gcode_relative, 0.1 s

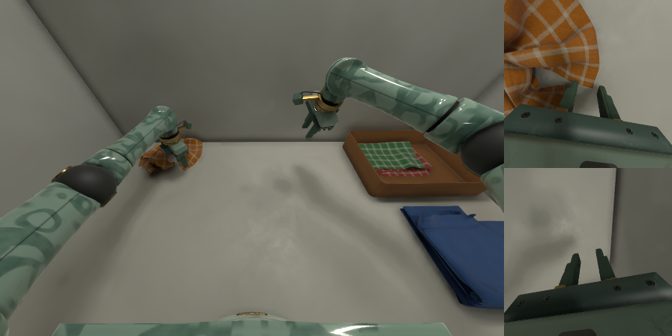R 634 -194 201, 32 11 -94, 92 20 33, 30. L 636 292 40, 3 1 -100, -69 -72 -3, 36. Base. Head 0 49. Camera 152 0 553, 66 0 -75, 0 -100 0

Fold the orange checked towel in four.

T2 G91 G1 X-0.3 Y-0.1 Z-4.6
